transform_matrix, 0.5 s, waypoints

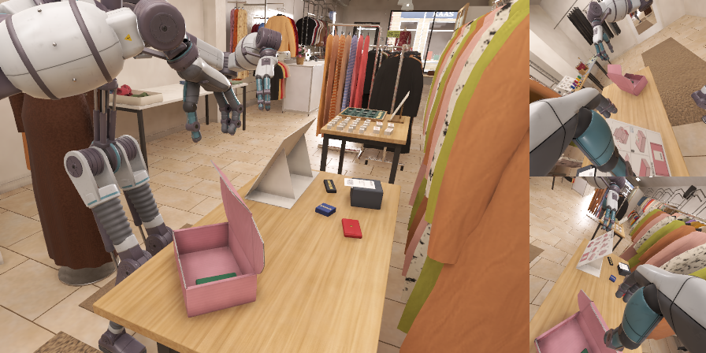R 543 -249 381, 9 0 -100, 34 94 3, 71, tips 21 12 153, 29 103 155, 6 103 155. L 463 270 359, 8 0 -100, -34 94 -3, 119, tips 22 14 152, 30 -129 154, 6 -130 155. Base. Camera 932 -907 581, -33 86 -38, 93 37 4
right matrix: -0.938 0.337 0.086 0.543 0.338 0.941 -0.002 -0.249 -0.081 0.028 -0.996 0.381; gripper: 0.071; thumb: 0.021 0.012 0.153; index: 0.029 0.103 0.155; middle: 0.006 0.103 0.155
left matrix: -0.936 -0.343 0.081 0.463 -0.345 0.939 -0.005 0.270 -0.074 -0.033 -0.997 0.359; gripper: 0.119; thumb: 0.022 0.014 0.152; index: 0.030 -0.129 0.154; middle: 0.006 -0.130 0.155
base: 0.000 0.000 0.000

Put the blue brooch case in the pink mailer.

right matrix: -0.938 0.337 0.086 0.543 0.338 0.941 -0.002 -0.249 -0.081 0.027 -0.996 0.381; gripper: 0.072; thumb: 0.022 0.012 0.153; middle: 0.006 0.104 0.154
left matrix: -0.936 -0.343 0.081 0.463 -0.345 0.939 -0.005 0.270 -0.075 -0.033 -0.997 0.359; thumb: 0.021 0.013 0.152
base: 0.015 0.077 -0.053
